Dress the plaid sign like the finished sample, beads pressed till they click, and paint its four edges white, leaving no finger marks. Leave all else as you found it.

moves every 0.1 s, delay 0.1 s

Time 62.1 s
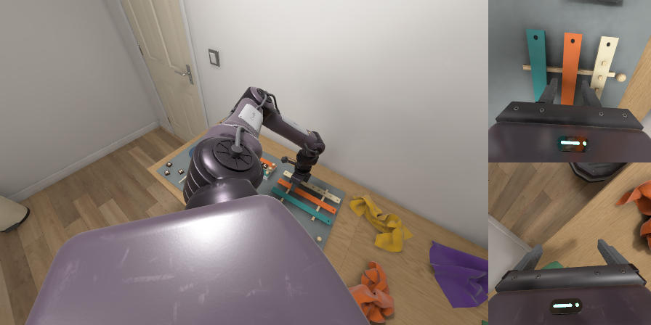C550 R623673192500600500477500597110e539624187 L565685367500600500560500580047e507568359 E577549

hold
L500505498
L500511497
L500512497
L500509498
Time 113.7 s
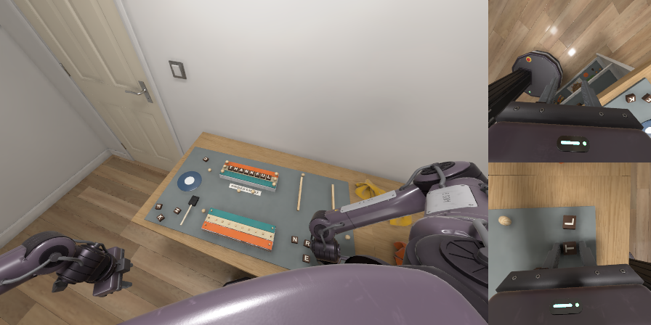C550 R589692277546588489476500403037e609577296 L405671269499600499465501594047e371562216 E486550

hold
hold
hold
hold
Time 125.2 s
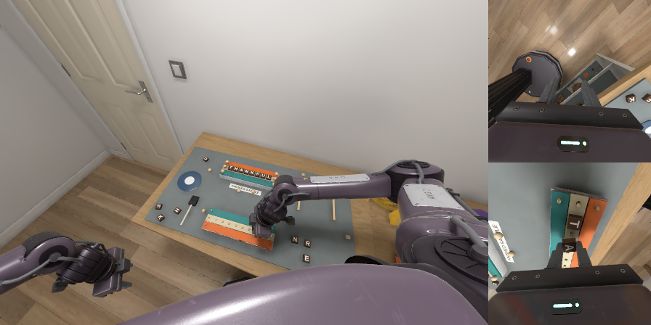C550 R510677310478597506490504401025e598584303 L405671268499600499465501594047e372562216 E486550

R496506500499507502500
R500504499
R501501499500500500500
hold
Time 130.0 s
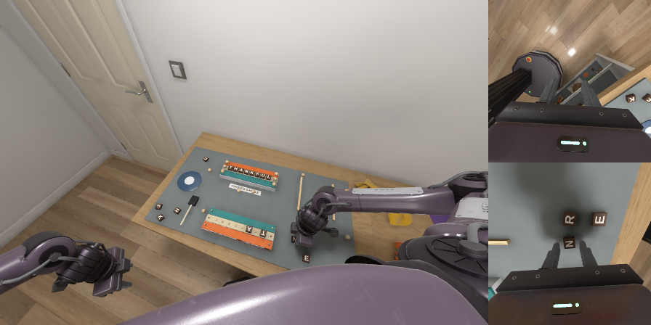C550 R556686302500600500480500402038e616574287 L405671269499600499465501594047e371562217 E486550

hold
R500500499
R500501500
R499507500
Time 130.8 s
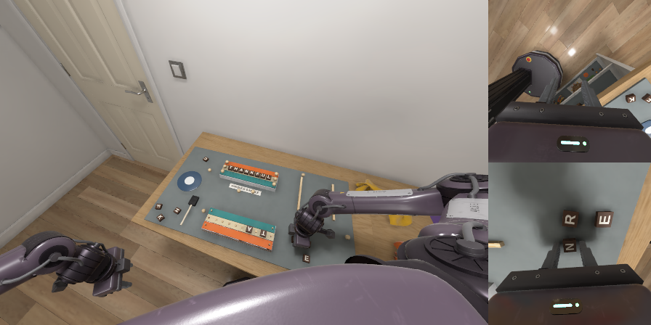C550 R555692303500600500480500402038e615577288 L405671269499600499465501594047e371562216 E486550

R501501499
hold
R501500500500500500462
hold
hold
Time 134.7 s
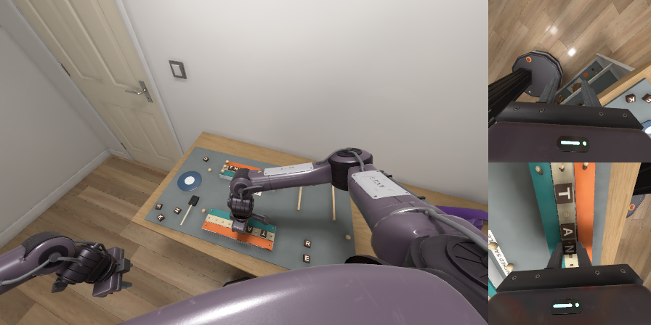C550 R500681312501600500471500404025e569586315 L406671268499600499465501594047e372561216 E486550

R501505499
R501505499
hold
hold
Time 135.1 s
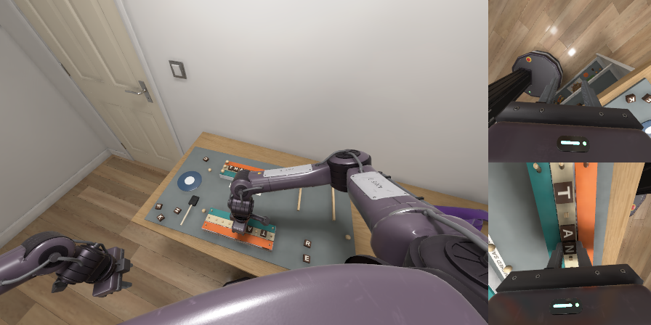C550 R500683312501600500471500404025e569587315 L406671268499600499465501594047e372561216 E486550

R502500499500500500510
R502500499500500500506
hold
hold
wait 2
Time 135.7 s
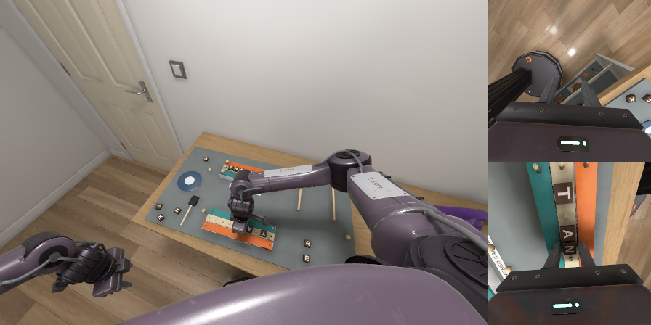C550 R500684312501600500471500404031e569587315 L406671268499600499465501594047e372561216 E486550

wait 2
R501488500
R503478499
R514475494500501499500e508481507
R528479488499501497507e513472509
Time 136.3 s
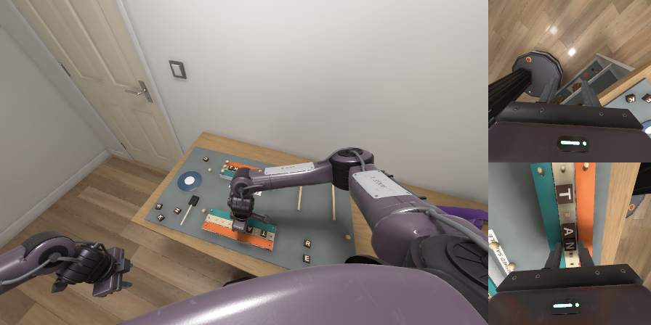C550 R500679312501600500472500404031e570585315 L406671268499600499465501594047e372561216 E486550

R545490482498501494500e520471506
R559502477497501492500e529484497
R565507475496502492500e535494489
R566507474496502492500e537496485
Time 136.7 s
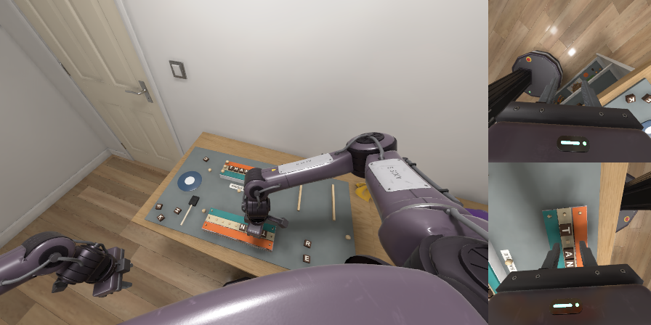C550 R519675305508600497470500405038e579575317 L406671268500600499465501594047e372562216 E486550

R565507474497502492500e536496483
R564507474497502492500
R563506474497501492500
R564506475497501491500
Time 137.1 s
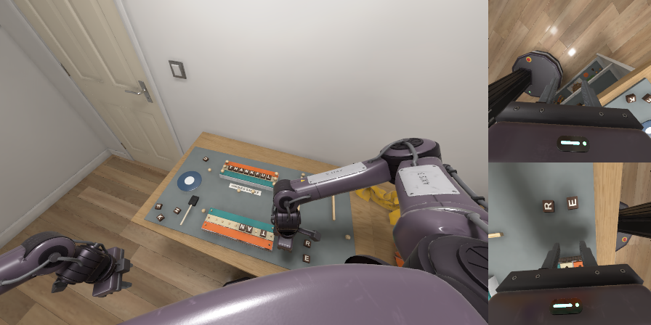C550 R547678294520598492467499406038e596573309 L405671268499600499465501594047e371561216 E486550

R564507475497502491500
R564507474497502492500
R564506474497501492500
R562506475498501492500
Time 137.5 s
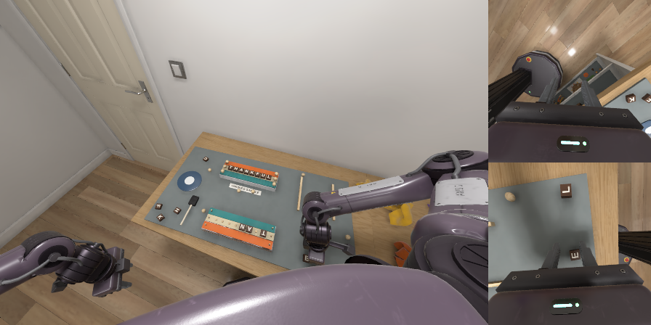C550 R575681283532594486464499407038e611570296 L405671269499600499465501594047e371561216 E486550

R556506477498502492500
R547507481498501493500
R528507489499500496500
R511505496
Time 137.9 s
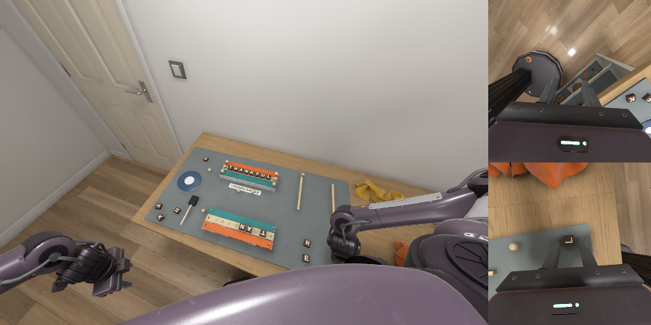C550 R599684273542589482463499407038e620566284 L405671269499600499465501594047e371562217 E486550

R502503499
hold
hold
hold
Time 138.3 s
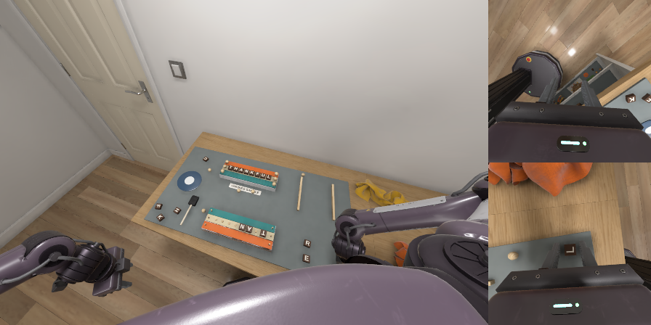C550 R602685273543588482463500407038e621566283 L405671269499600499465501594047e371562217 E486550

hold
hold
R499499499
hold
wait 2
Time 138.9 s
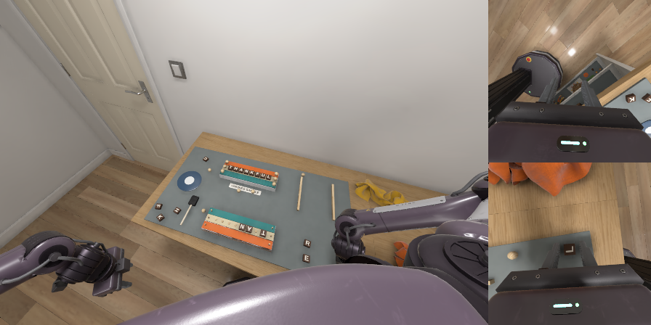C550 R602685272543588482463500407038e620566283 L405671269499600499465501594047e371562217 E486550

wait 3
R499508501
R498515501
R499514500
R500510500
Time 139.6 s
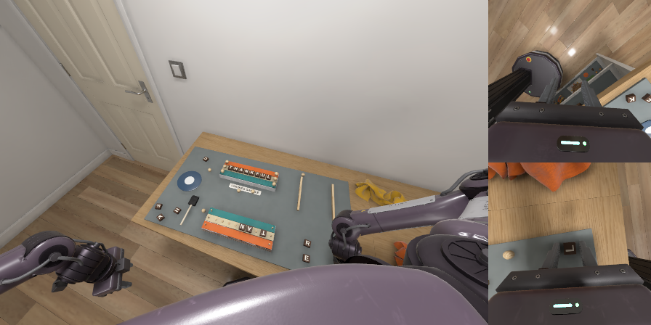C550 R601689273543588482463500407038e619568286 L405671269499600499465501594047e371562217 E486550

R500505499
hold
hold
R500500500500500500462
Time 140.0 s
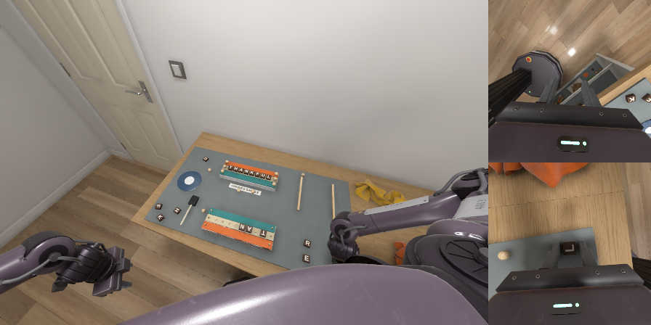C550 R601691273543588482463500407038e617570287 L405671269499600499465501594047e371562216 E486550

R500500500
hold
hold
hold
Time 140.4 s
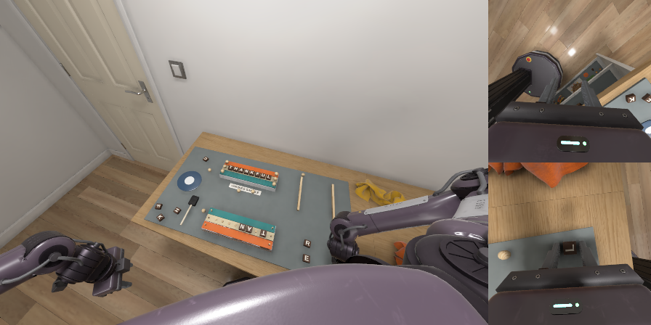C550 R601691273543588482463500407038e617570287 L405671269499600499465501594047e371562216 E486550

hold
hold
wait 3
R501492499
R499483500500499501500
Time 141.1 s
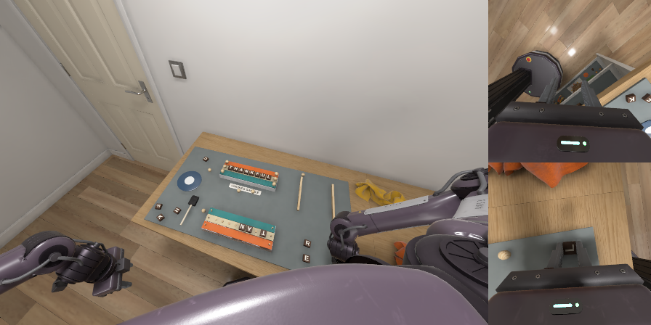C550 R601691273543588482463500407025e617570287 L405671269499600499465501594047e371562217 E486550

R488479504498492504500
R473479509494483508500
R456484515491472513500
R442491521490463517500
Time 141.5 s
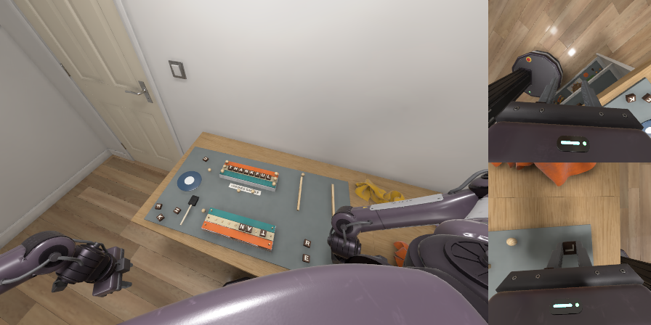C550 R595683275540590484475494403025e620566285 L405671269499600499465501594047e371562217 E486550

R436494523491458518500
R436494523492457518500
R437493522494456517500
R437493522497456517500
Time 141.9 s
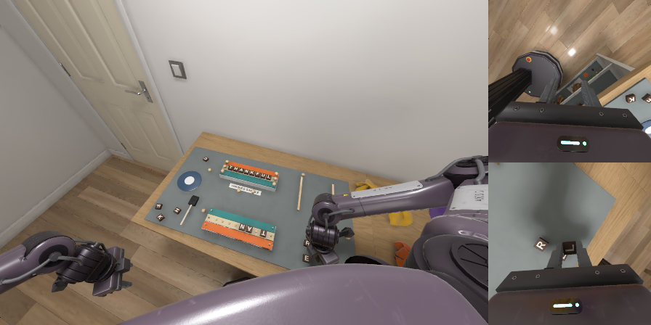C550 R569680285523597490538482410025e614569294 L405671269499600499465501594047e371562216 E486550

R436493523500455516500e476502525
R436493523502455515500e473502525
R436494523504455515500e473500523
R436495523505454514500
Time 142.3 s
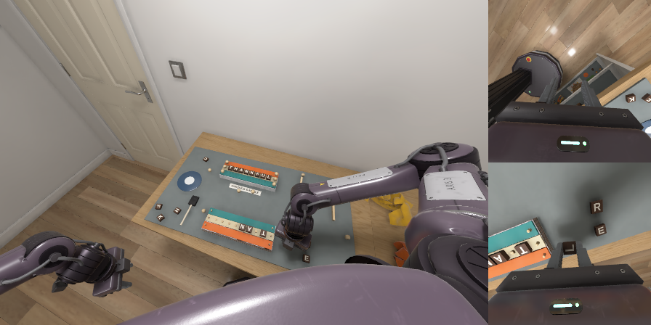C550 R540677296503600497590496456025e603571305 L405671269499600499465501594047e371562216 E486550

R437496523508454513500
R437498523511455512500
R437499523513456511500
R437500523515456511500e464499516
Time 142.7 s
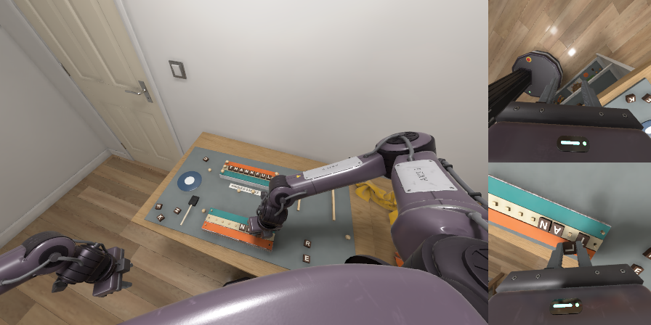C550 R512676306483599504596515525025e589571314 L405671269499600499465501594047e372562216 E486550

R437500523517456510500
R439500523519457509500
R445502520519462508500
R455504517517470506500
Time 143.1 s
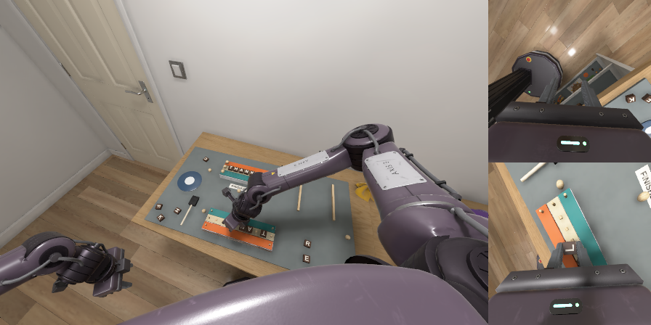C550 R483676316464593510556513582025e572571320 L405671268499600499465501594047e372562216 E486550

R474506510511482504500
R492507504505493502500
R502505500
hold
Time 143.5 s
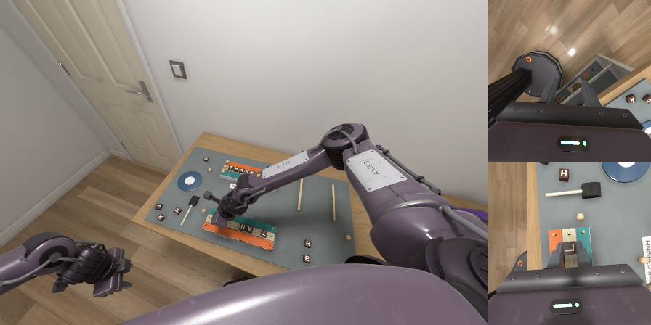C550 R470678321455588514528500596025e563573321 L406671268500600499465501594047e372562216 E486550

hold
hold
hold
hold
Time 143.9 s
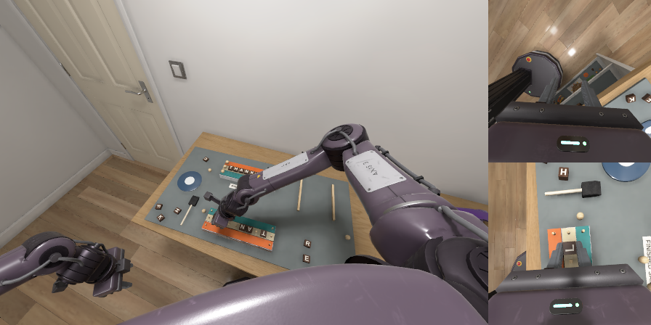C550 R470679321455588514529500596025e563573321 L406671268499600499465501594047e372562216 E486550

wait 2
R502500500
hold
R502499499
hold
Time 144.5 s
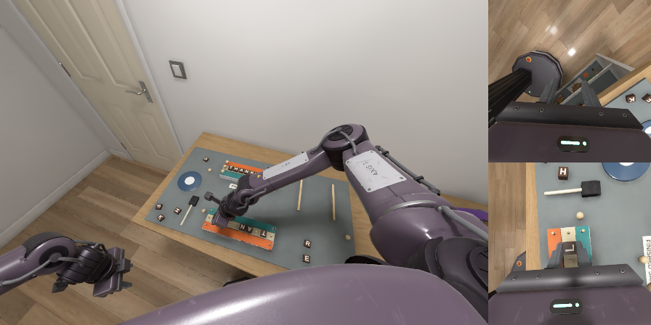C550 R470679321455588514529500596025e563573321 L406671268499600499465501594047e372562216 E486550

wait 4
R500501499
R500502499
R500503499
R501504500
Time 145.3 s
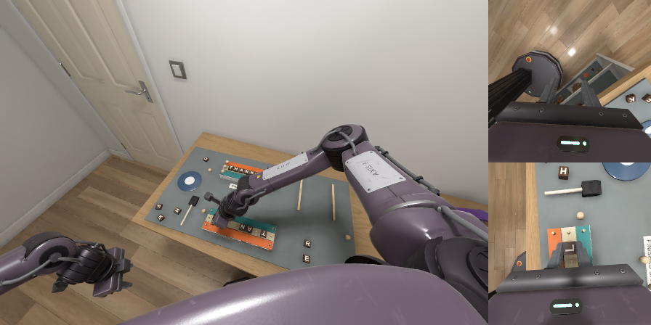C550 R470679321455588514529500596025e563573321 L406671268499600499465501594047e372562216 E486550

R501504500
R501504499
R501504499
R501505499
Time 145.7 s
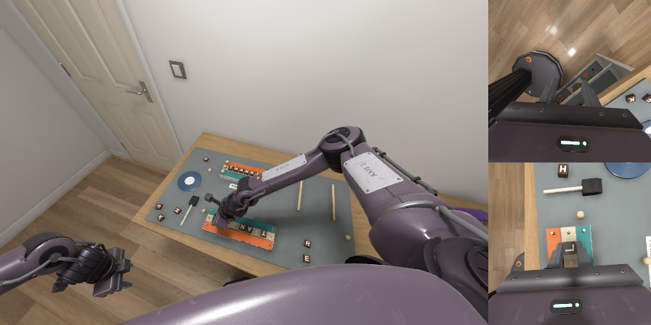C550 R470681321455588514529500596025e562574321 L406671268499600499465501594047e372562216 E486550

R501506499
hold
hold
hold
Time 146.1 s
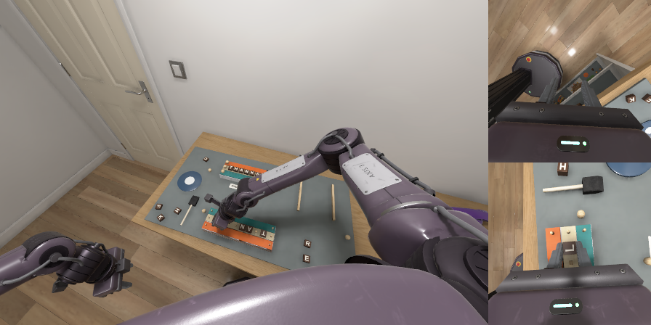C550 R470683321455588514529500596025e562575321 L406671268499600499465501594047e372562216 E486550

R502500499500500500510
R502500499500500500506
hold
hold
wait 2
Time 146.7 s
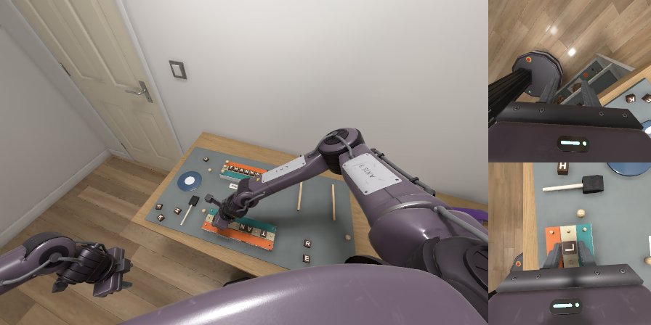C550 R470683321455588514529500596032e562575321 L406671268499600499465501594047e372562216 E486550

hold
hold
R501489500
R502479501500499500500
R509476507501496497500e505479505
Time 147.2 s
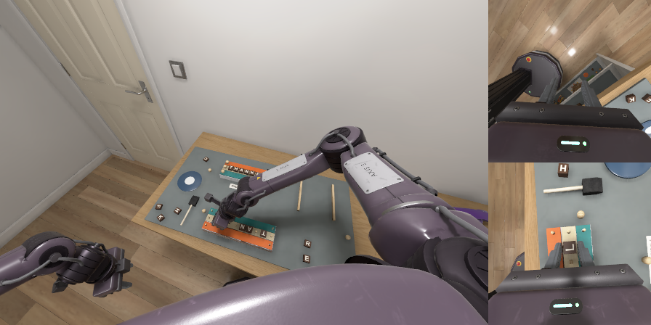C550 R470680321455588514529500596031e563574321 L406671268499600499465501594047e372562216 E486550

R519479515502492493500e504473506
R532491528503486489500
R543504538504480485500e504484502
R548509542503477483500e500491501
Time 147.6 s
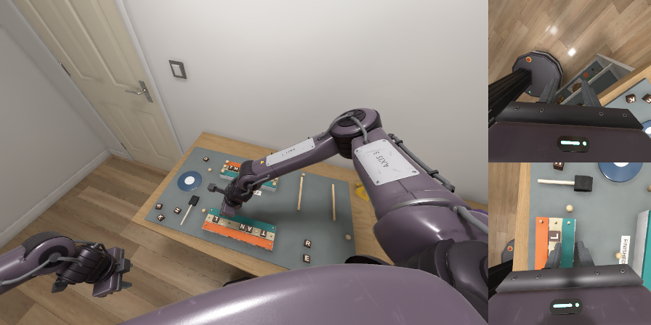C550 R481674331465593511512493599031e565564323 L406671268499600499465501594047e372562216 E486550

R549509542502477483500e497497501
R549509541501476484500e490498502
R548509540499476484500e486501501
R542511537499479486500e481507501
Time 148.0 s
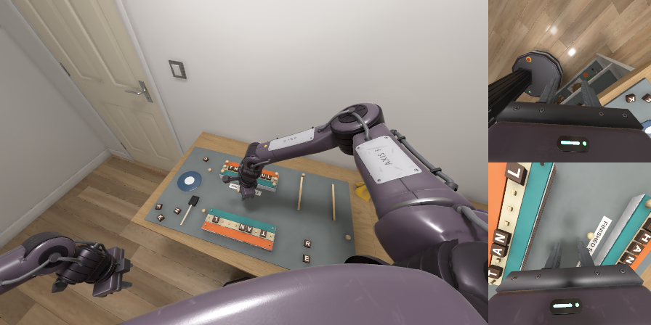C550 R502679349487599504474493596031e565561323 L405671268499600499465501594047e372562216 E486550

R535515529498483489500e478511500
R521516517499490494500
R508515505500496498500
R502509499
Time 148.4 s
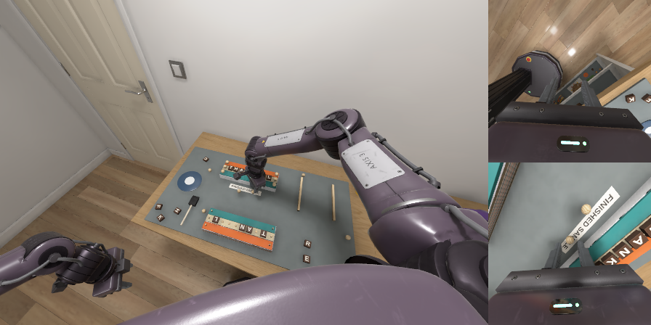C550 R514685360499600500454500589031e558565323 L406671268499600499465501594047e372561216 E486550

hold
R501499499
hold
R501500499
R500507499
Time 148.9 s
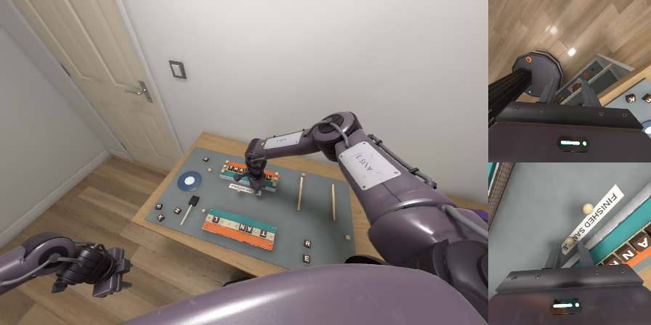C550 R514687360500600500453500588031e557566323 L406671268499600499465501594047e372561216 E486550

R499513499
R500514499
R501510499
R501505499
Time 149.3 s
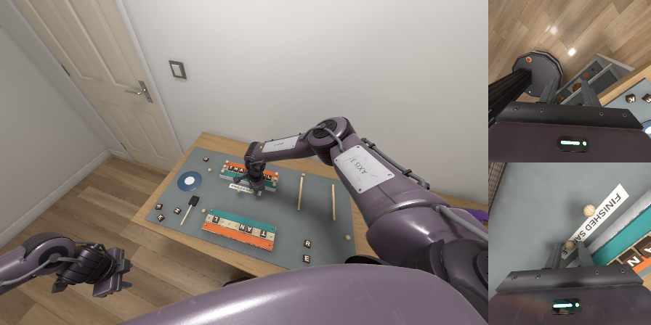C550 R513691360500600500453500588031e554570322 L406671268499600499465501594047e372561216 E486550

hold
hold
R501499499500500500469
hold
hold
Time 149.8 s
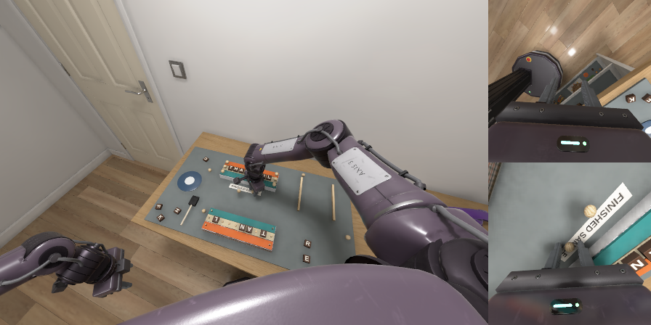C550 R513693360500600500453500588031e553571322 L406671268499600499465501594047e372561216 E486550

hold
hold
hold
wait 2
R502491499
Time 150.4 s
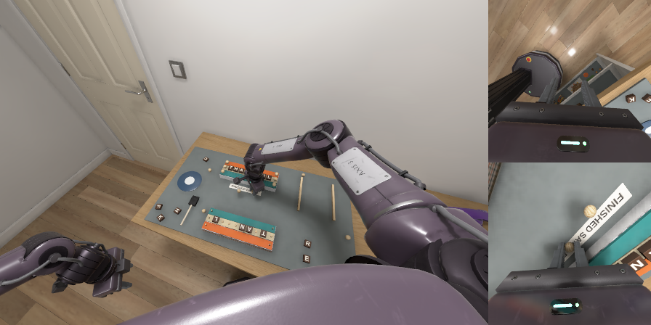C550 R513693360500600500453500588018e553571322 L406671268499600499465501594047e372561216 E486550

R502483497500501500500
R505477488500505500500
R508476474500509500500
R513480457500516500500
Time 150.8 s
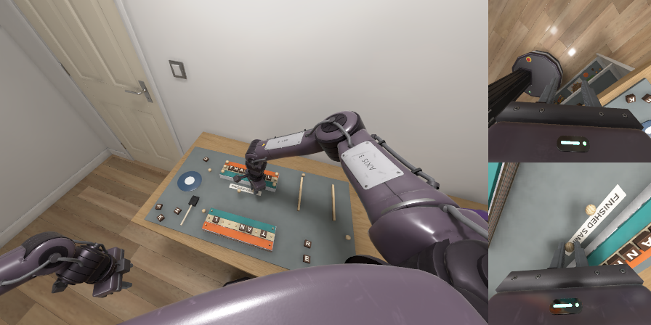C550 R515685356500600500458500591018e558566323 L406671268500600499465501594047e372561216 E486550

R517486443500522500500e544500493
R519488439499523500500e545505489
R519489438499523500500
R518489438500524500500
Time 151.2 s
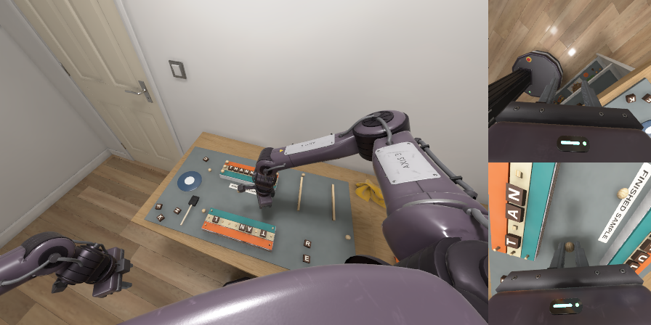C550 R521678333500600500489500599018e577563320 L405671268499600499465501594047e372561216 E486550

R517490439500524500500
R516492445499521500500
R514496455499517500500
R508502473500510500500
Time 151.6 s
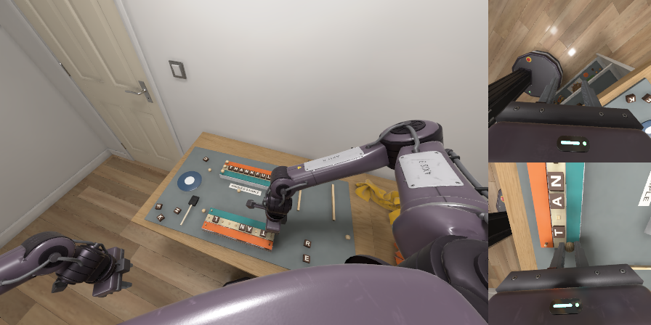C550 R528675308500600500522500598018e590565315 L405671268499600499465501594047e372561216 E486550

R503506489500504500500
R501505498
hold
hold
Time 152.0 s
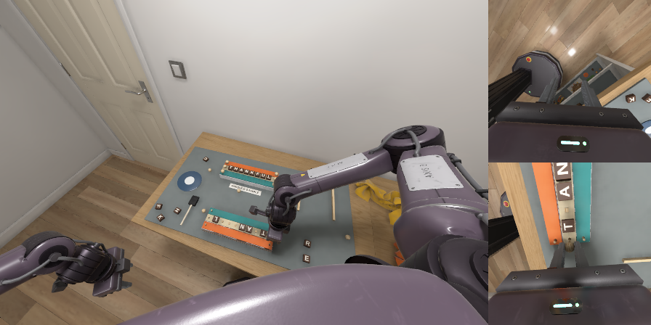C550 R530676304500600500529500596018e592567313 L405671269499600499465501594047e372562216 E486550

hold
hold
hold
hold
R500506499
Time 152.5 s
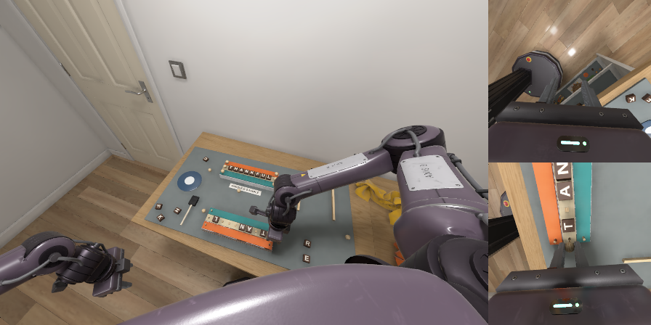C550 R530676304500600500528500596018e592567313 L405671269499600499465501594047e371562216 E486550

R500512499
R500512499e495503503
R500509500
R501508500
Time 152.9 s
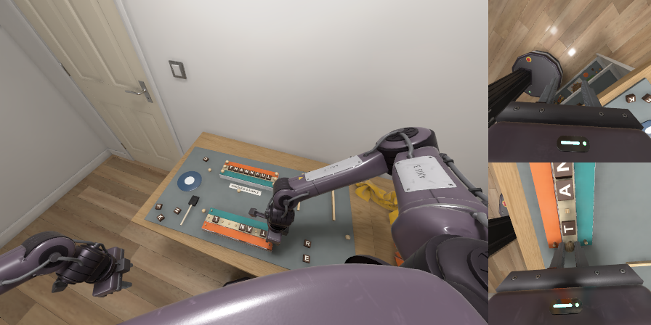C550 R529681303500600500528500596018e591569313 L405671269499600499465501594047e372562216 E486550

R501507499
R501504499
hold
hold
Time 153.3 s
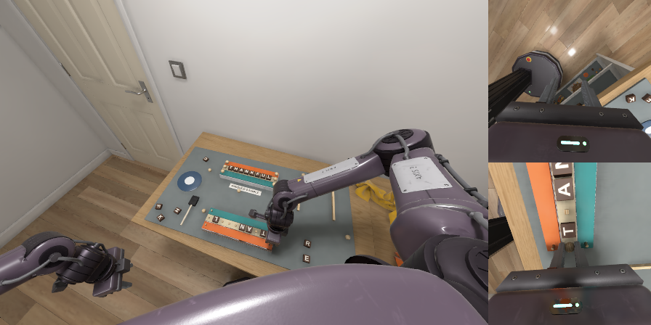C550 R529683304500600500528500596018e590570314 L405671269499600499465501594047e372562216 E486550

R501500499500500500510
R501500499500500500506
hold
hold
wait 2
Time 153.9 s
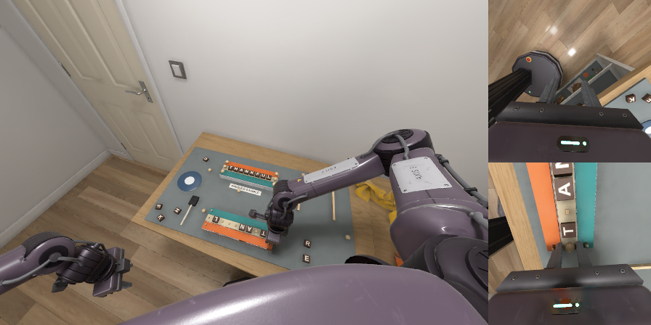C550 R529683303500600500528500596025e590570314 L405671268499600499465501594047e372562216 E486550

R500493500
R500482500
R501482499
R501493499
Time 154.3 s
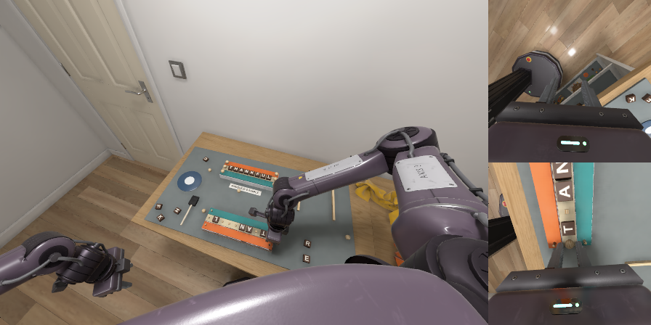C550 R529679303500600500528500596024e591568313 L405671268499600499465501594047e372562216 E486550

R501501499
hold
hold
R501500500500500500483
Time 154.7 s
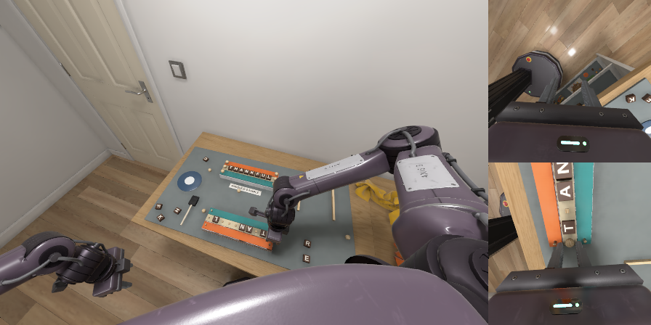C550 R529678303500600500528500596024e591568313 L405671268499600499465501594047e372562216 E486550

hold
R501499499
hold
hold
hold
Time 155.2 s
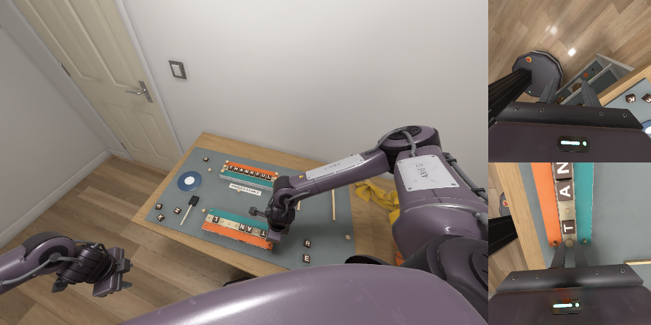C550 R529678303500600500528500596009e591568314 L405671269499600499465501594047e372562216 E486550

hold
hold
R501501499
R501505499
R501509499
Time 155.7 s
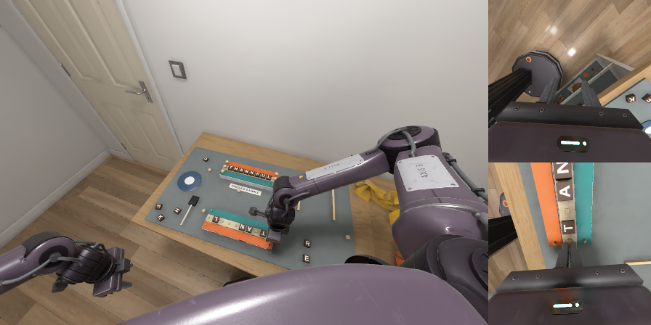C550 R529679303500600500528500596004e591568313 L405671269499600499465501594047e372562216 E486550

R501510500
R501510499
R501511499
hold
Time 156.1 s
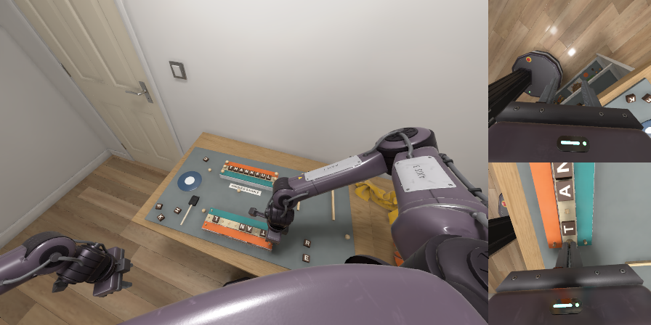C550 R529680304500600501528499596004e591569315 L405671269499600499465501594047e371562217 E486550

hold
hold
R501499499
R502487500
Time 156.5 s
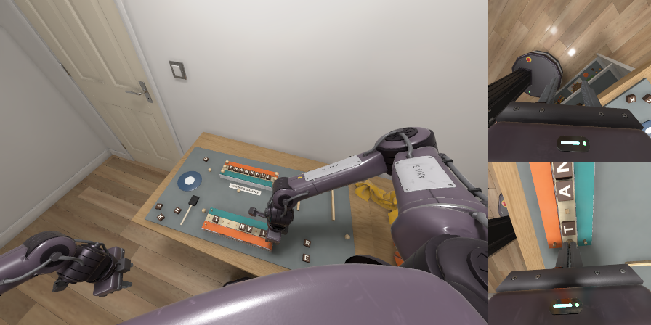C550 R529680304500600500529499596004e590569314 L405671269499600499465501594047e372562218 E486550

R505474507501504500500
R511469514502509500526
R522483529503517500500
R531500545505525500500
